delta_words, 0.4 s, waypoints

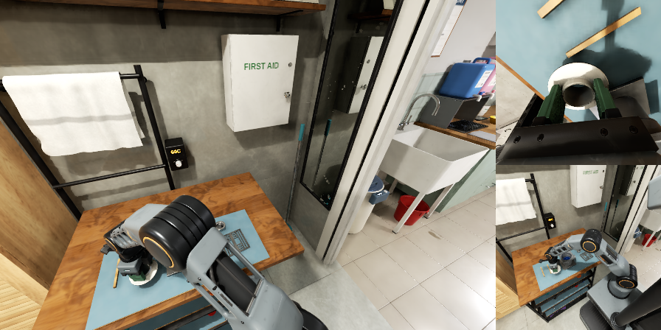R -365 658 340, -1 100 0, -3 0 100, 47. Base. Camera 728, 0 55 84, 100 0 0

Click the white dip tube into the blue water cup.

R right 11 up 76 away 9 cw 1 close 9 B500500500
